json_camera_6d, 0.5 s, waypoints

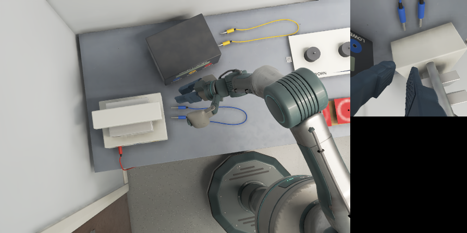R 18 -67 1290, -76 16 64, -26 82 -51, 22. Base. Camera 2311, -1 -11 -99
{"arm": {"position": [0.018, -0.067, 1.290], "rotation": [0.602, 0.554, 0.576, -0.259, 0.817, -0.515], "gripper": 0.022}, "base": [0.000, 0.000, 0.000]}

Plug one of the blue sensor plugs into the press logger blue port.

{"arm": {"position": [0.060, -0.039, 1.343], "rotation": [0.656, 0.261, 0.708, 0.007, 0.936, -0.351], "gripper": 0.023}, "base": [0.000, 0.000, 0.000]}
